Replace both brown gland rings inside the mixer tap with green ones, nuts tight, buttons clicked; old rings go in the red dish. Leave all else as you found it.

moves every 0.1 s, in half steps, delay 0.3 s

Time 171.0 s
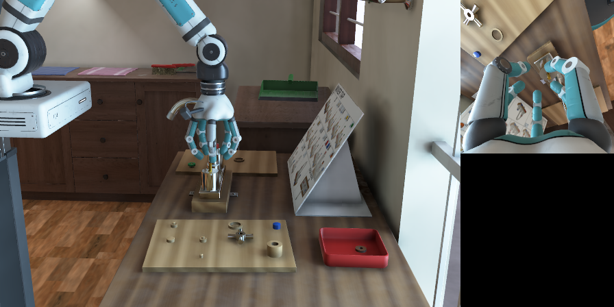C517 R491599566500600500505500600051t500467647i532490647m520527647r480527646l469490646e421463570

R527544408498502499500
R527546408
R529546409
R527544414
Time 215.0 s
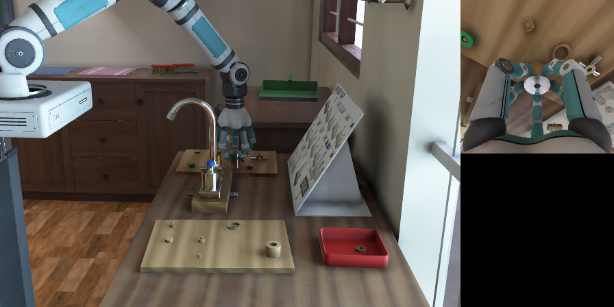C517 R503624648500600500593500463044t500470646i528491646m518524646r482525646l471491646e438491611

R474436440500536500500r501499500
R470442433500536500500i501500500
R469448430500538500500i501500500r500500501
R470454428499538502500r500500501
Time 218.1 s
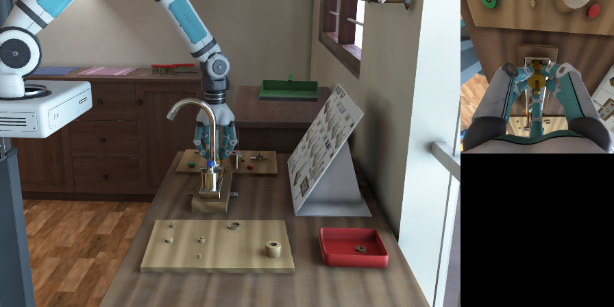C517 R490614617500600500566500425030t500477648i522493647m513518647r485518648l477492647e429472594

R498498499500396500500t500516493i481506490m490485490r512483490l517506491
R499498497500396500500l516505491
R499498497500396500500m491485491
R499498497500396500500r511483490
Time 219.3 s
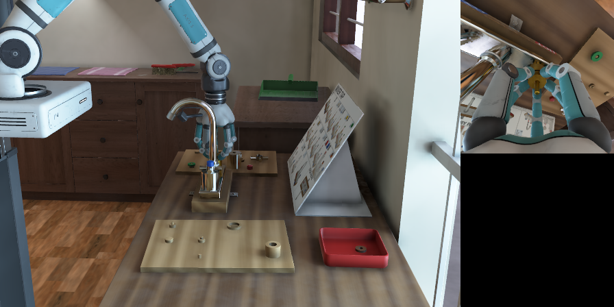C517 R489614617500600500549500587029t500477647i522493647m512518646r486518647l479493646e429472594

Rt500499500i501500500m500501500r500501500l499500500
hold
Rt500499500m500501500r499501500l499500500
Ri500500499
R498498499501508498500t500497500i502499500m501502500r498502500l497499500
R498498499501544498500t500496499i503498499m502503499r498503499
R498498499500582500500i504499500r498502500
R499498497500600500500t500499500i502500500m501501500r499501500l499500500
R499498497500604500500t500499500i500500501
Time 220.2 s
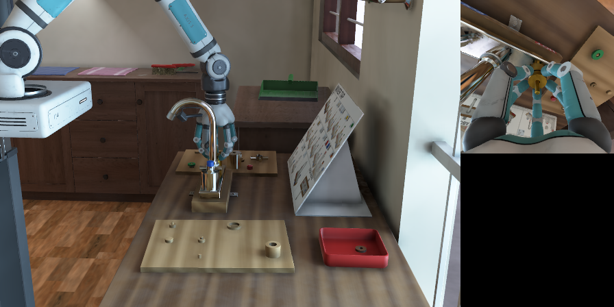C517 R490614617500600500555500584033t500475647i524492647m513520646r485520647l477493646e429472594

R496498499502606501500m501500501l500499500
R496498499502604501500t500500499l499499501
R499498497500604500500
R499498497500604500500t500501500
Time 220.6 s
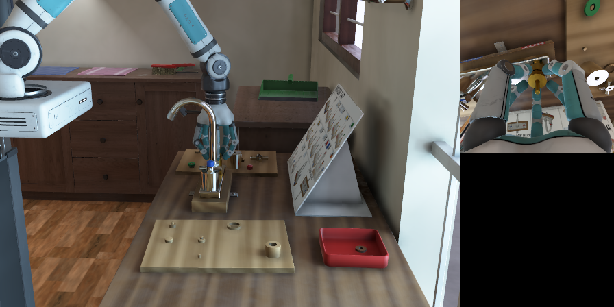C517 R490614616500600500597500526038t500473647i526492647m515522646r484522647l475493646e429472594

R498498499500604500500
R498498499500604500500
R498498499500604500500
R499498497500604500500
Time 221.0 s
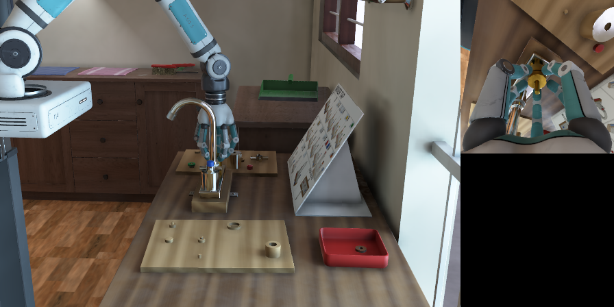C517 R489614616500600500587500451038t500473646i525492647m516522647r484522647l474492647e429472594

R499498497500604500500
R496498499500604500500
R496496499500606500500
R498496499500606500500
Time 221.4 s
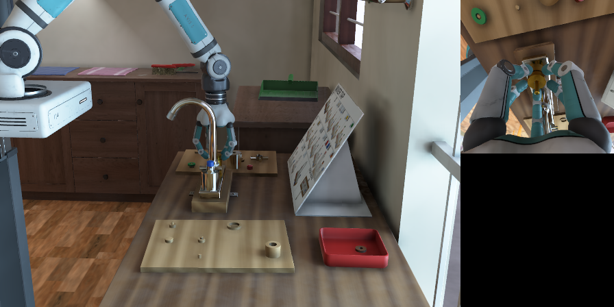C517 R490614616500600500528500404038t500473647i525492647m516522647r484522647l474492647e429472594

R499498497500604500500
R499500497498604499500
R499498497498594499500
R498498499501556498500
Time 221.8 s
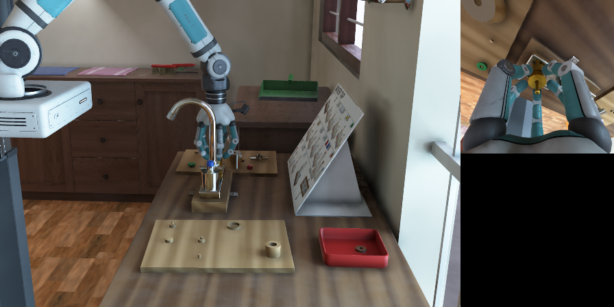C517 R490614617499600500453500412038t500473647i525492647m516522647r484522647l474492647e429472594

R496498499501520498500
hold
hold
Rt500502500i497501500m499498500r502498500l502501500
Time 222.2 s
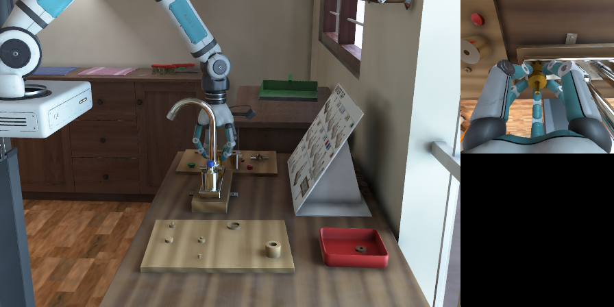C517 R490614617500600500414500448038t500473647i525492647m516522647r484522647l474492647e429472594

Rt500505500i494502500m497496500r504496500l505502500
Rm497496500
R499498497500498500500t500505500i494502500m497496500r503495500l505502500
Rt500499500i498500500m500499500r503495500l503501500
R498498499500492500500t500505497i492502496m496494496r504494496l507502496
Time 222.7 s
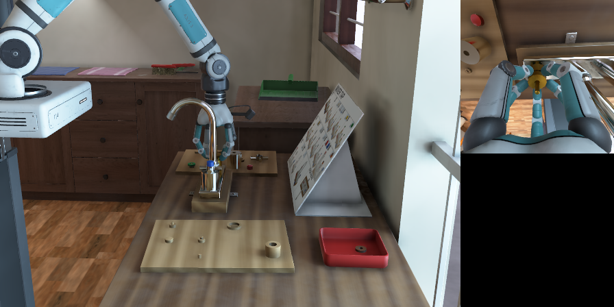C517 R489614617500600500414500449032t500476647i522493647m514520647r486520647l477493647e429472594

R498498499500456500500t500510495i486504492m492488492r509489492l514504492
R499498497500418500500t500514493i480506488m488483489r512485489l519506489
R499496497500400500500m489484490l518507490
R499496497500396500500l517507490
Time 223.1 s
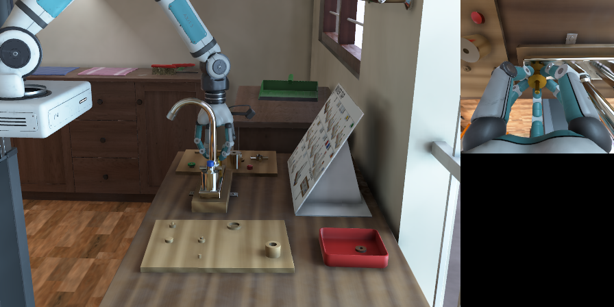C517 R489614617500600499418500443029t500477646i521493648m513519647r487517647l479493647e429472594

R498496499500396500500
R498496499500396500500m491484490l517508490
R499496497500396500500
R499496497500396500500
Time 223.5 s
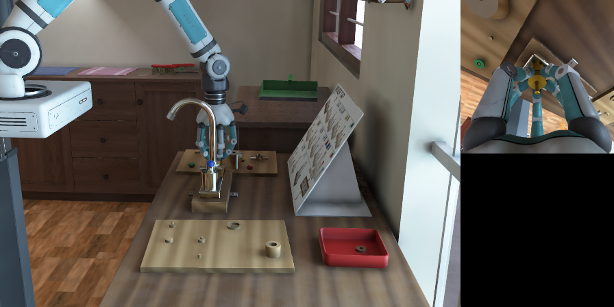C517 R489614617500600499477499403027t500478646i520494647m512518646r487517646l480493646e429472594

R499496497500394500500
R499496497500394500500
R499496497500396500500
R499496497500396500500
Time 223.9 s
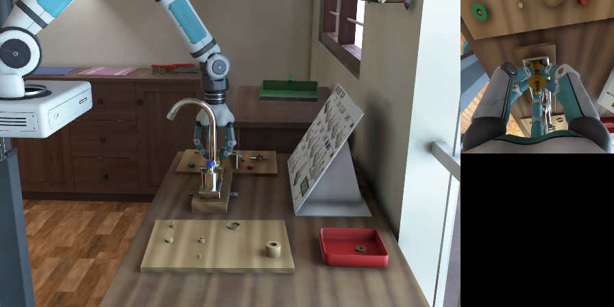C517 R489614617500600499551499414027t500478646i520494647m513518646r487517646l480493646e429472594

R499496497500396500500
R499496497500396500500
R499496497500396500500
R499496497500394500500i481504489m491484491l516509490
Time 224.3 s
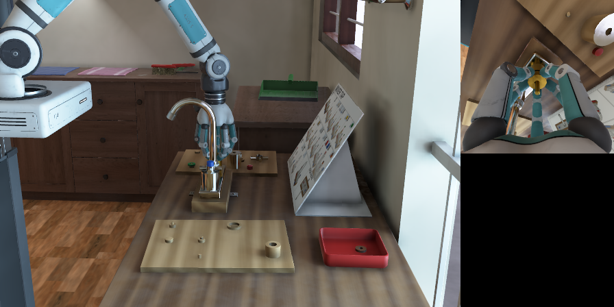C517 R489614617500600500597500474027t500478646i520494647m513518646r488517646l480493646e429472594

R499496497500394500500
R498496499500396500500
R498496499500406500500
R498496499500442500500
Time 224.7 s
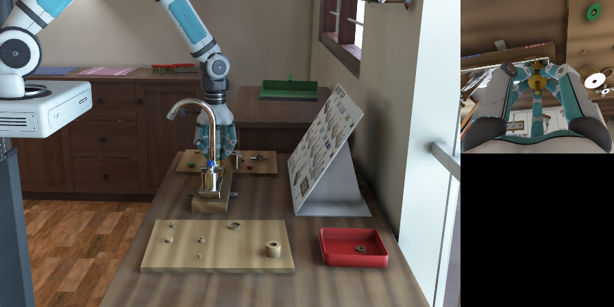C517 R489614616500600500587500549027t500478646i520494647m513518646r488517646l480493646e429472594

hold
hold
hold
hold
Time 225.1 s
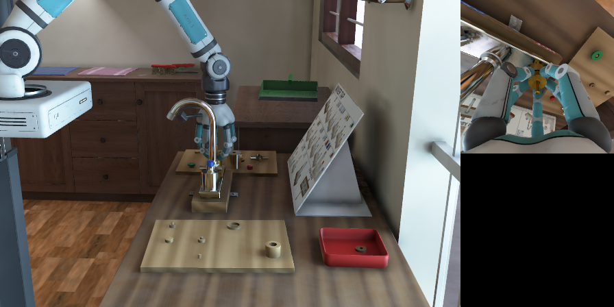C517 R489614616499600500550500587027t500478646i520493647m513518646r488517646l480494646e429472594

hold
R498494499
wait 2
Rt500508496i486504493m493489494r508490493l512505494
Rt500502499i496501498m498497498r502497498l503502498
Rt500499500i501500500m500501500r500501500l499500500
hold
Rm501500500r500501500
R498496499501508498500t500500499i500500499m501500500r499501500l500500499
R498496499500544500500t500497499i502499499m502502499r498502499l497500499
R498498499500582500500i503499499l497499499
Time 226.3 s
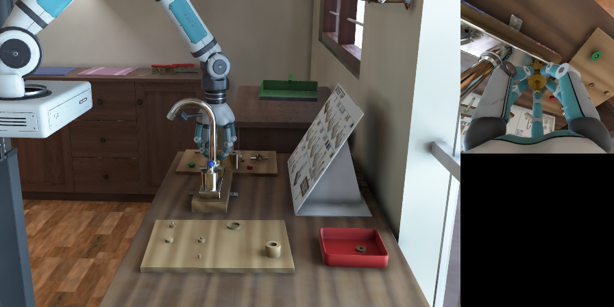C517 R489614617500600500550500587031t500476647i522493647m514519647r487519647l478493647e429472594

R499498497500600500500m501502500r499502500
R497498497500604500500t500500501i501500500l499500500
R497498497500604500500i502500501r499501501l500500501
R496498499500604500500i501500500
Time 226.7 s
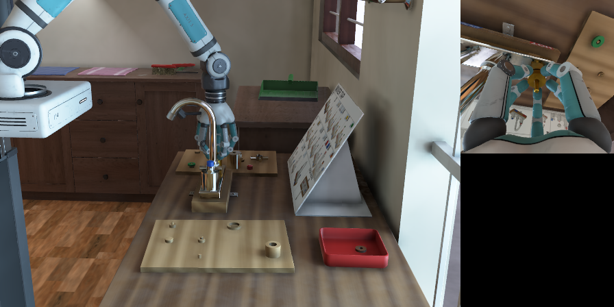C517 R490613617500600500574500567035t500474646i523492646m515520646r486520646l476493646e429472594

R498498499500604500500i501500500l500500501
R499498497500604500500t500499500
R499498497500604500500r499500500
R499498497501606498500
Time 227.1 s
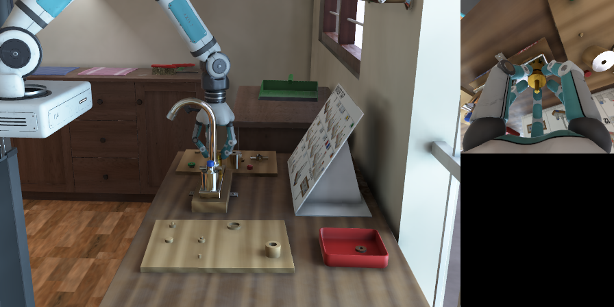C517 R489613617500600500600500497037t500474647i525492647m516521647r485521647l475492646e429472594

R496498499501606498500
R496498499500604500500
R498498499500604500500
R499498497500604500500
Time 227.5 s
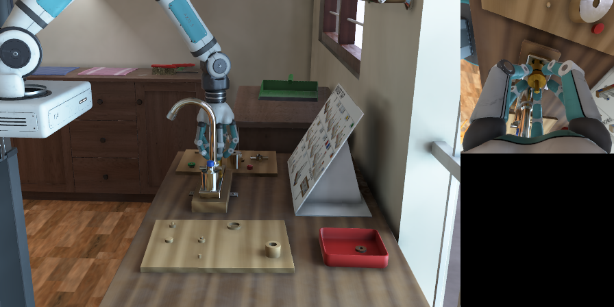C517 R490613617500600500569500428038t500473647i526492647m516521647r484521647l475492647e429472594

R499498497500604500500
R499498497501604498500
R498498499501604498500
R496498499500604500500
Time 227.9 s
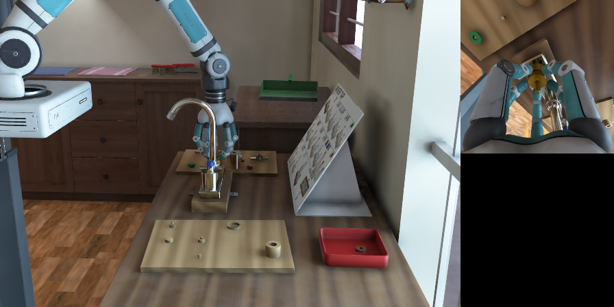C517 R489613617500600499499499400038t500473647i526492647m516521647r484521647l475492647e429472594

R498498499500594500500
R499498497500558500500
hold
hold
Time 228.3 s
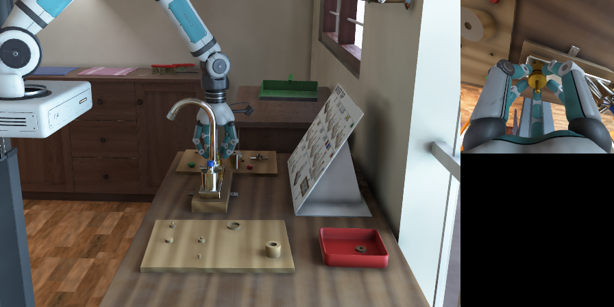C517 R489614617500600500430500429038t500473647i526492647m516521647r484521647l475492647e429472594

hold
hold
hold
hold
hold
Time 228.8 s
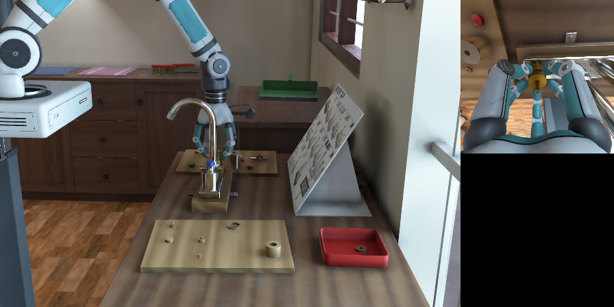C517 R490614617500600499414499449038t500473647i526492647m516521647r484521647l475492647e429472594

Rt500502500i498501500m499499500r502498500l503501500
Rt500505500i495501500m497496500r504496500l505501500
Rt500505500r504496500l506502500
Rt500505500i495501500m497496500r503495500l506502500
Rt500505500i499500500m497496500r500499499l501500499
R499500497500492500500t500501499i498501499m499499499r502497498l504501498
R499500497500456500500t500505497i491503496m495493496r506492495l510503495
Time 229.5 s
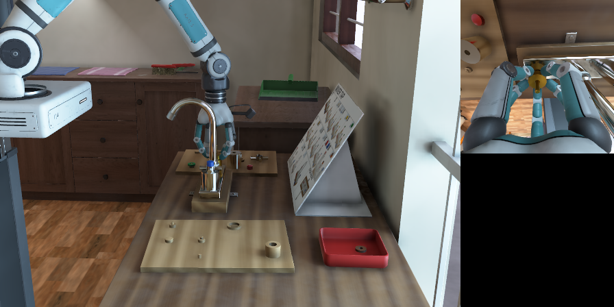C517 R489613617500600499414499448030t500477647i523492647m514519647r487519647l478493648e429472594

R498500499500418500500t500509495i485505492m492488492r510487492l517505492
R498498499501400498500t500510495m492488492r511487492l517506491
R499498497500396500500t500511494i483505491m490486491r512485490l518507490
R499498497500396500500t500512494i482505490m489485490r513484489l520507489
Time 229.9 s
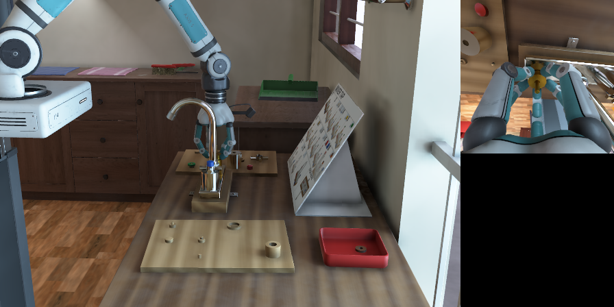C517 R489614617500600499427499431028t500478646i522493647m513518647r486518647l479493647e429472594

R499498497500396500500r513485490
R499498497500394500500
R499498497500394500500
R499498497500396500500
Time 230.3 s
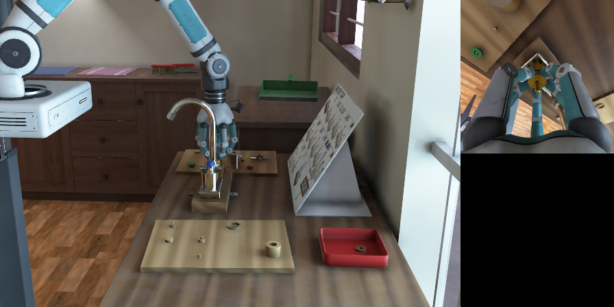C517 R489614617500600499495499400026t500479646i521494646m513517646r487517647l479493647e429472594

R499498497500396500500
R499498497500396500500
R499498497502396501500
R499498497502396501500
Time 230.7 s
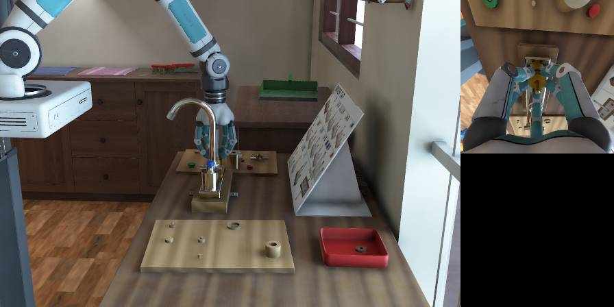C517 R489614617500600499566499425026t500479646i521493646m513517646r487517647l479493647e429472594

R498498499500396500500i481504490r513486490l519507489
R498498499501394498500
R498498499501394498500
R498498499500396500500
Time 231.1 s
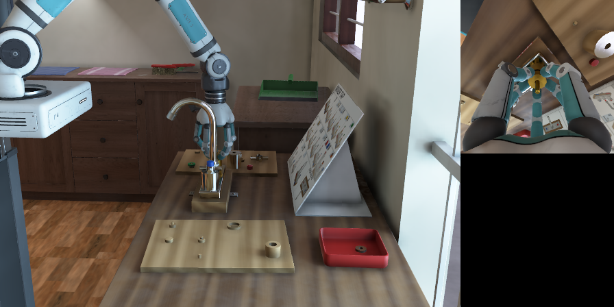C517 R489614616500600500600500492026t500479646i521493646m513517646r487517646l480493647e429472594

R498498499500396500500
R498498499500406500500
R498498499500442500500
hold
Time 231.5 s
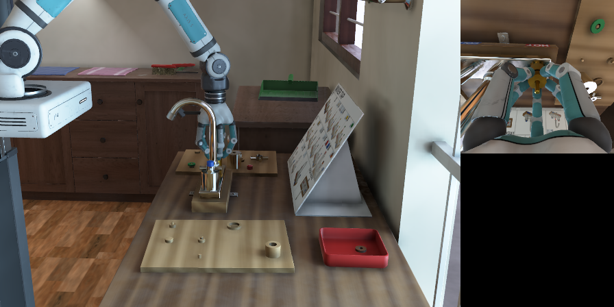C517 R489614617500600500577500564026t500479646i521493646m513517646r487517646l479494647e429472594

hold
Ri482504491m489487491r513487491l519506490
Rt500506497i491502496m495494496r506493496l509503496
Rt500499500i500501500m500500501r500499500l501500500
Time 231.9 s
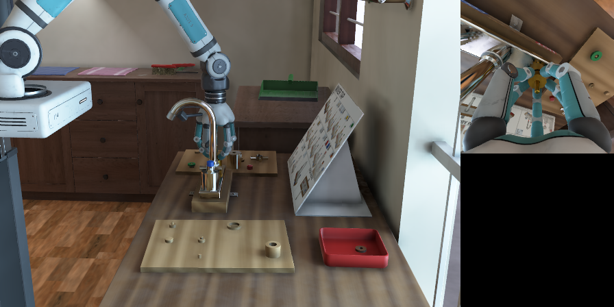C517 R489614617500600500550500587026t500479646i521493646m513517646r487517646l479494647e429472594

Ri501500500m500501500r499500500l499500500
Rm500501500r500501500
Rt500500499i500500499m500501499r500501499l500500499
R499498497500508500500t500499499i501500499m501501499r500502499l499500499
R499498497500544500500t500497499i503499499m502503499r498503499l497499499
R499498497500582500500t500496500i504499500m502502500r498503500
R498498499501600498500t500498500i502499500
R496498499501604498500t500499501m500501501
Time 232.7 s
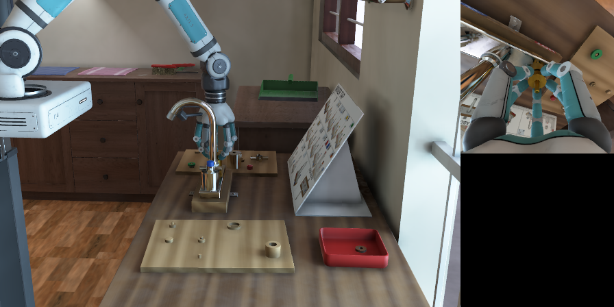C517 R489613617500600500555500584031t500476646i523492646m514519646r486519646l477493647e429472594

R496498499500604500500
R499498497500604500500m500501500
R499498497500604500500i500501500m500501500
R499498497500606500500
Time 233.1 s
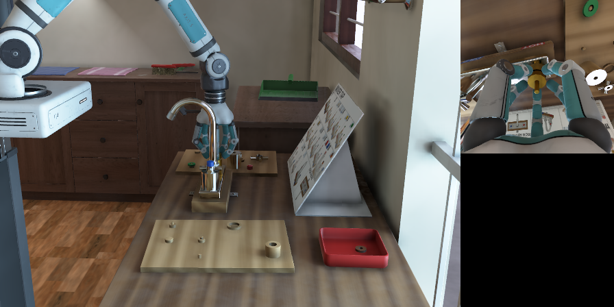C517 R489614617500600500597500526037t500473646i526491646m516521646r484521646l474492646e429472594

R498498499500606500500
R498498499501604498500
R499498497501604498500
R497498497502604501500
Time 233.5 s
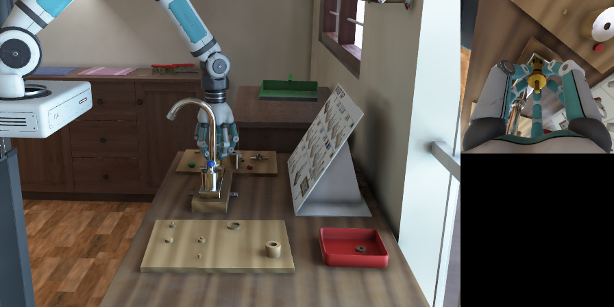C517 R489614617500600499587500450037t500473647i526492646m516521646r484522646l474492646e429472594

R497498497502604501500
R498498499500604500500
R498498499500604500500
R498498499500604500500
